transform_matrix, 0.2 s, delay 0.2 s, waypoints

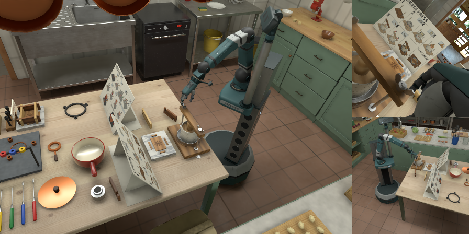R 237 508 215, 0 0 -100, 35 94 0, 34, tips 15 14 124, 15 83 125, 6 44 74. Base. Camera -290 1610 1201, 35 -65 -68, -84 -54 8
matrix: -0.936 0.353 0.003 0.237 0.353 0.936 0.001 0.508 -0.003 0.002 -1.000 0.215; gripper: 0.034; thumb: 0.015 0.014 0.124; index: 0.015 0.083 0.125; middle: 0.006 0.044 0.074
base: 0.000 0.000 0.000

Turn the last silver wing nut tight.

matrix: -0.937 0.348 0.002 0.230 0.348 0.937 -0.003 0.496 -0.002 -0.002 -1.000 0.217; gripper: 0.021; index: 0.016 0.071 0.125
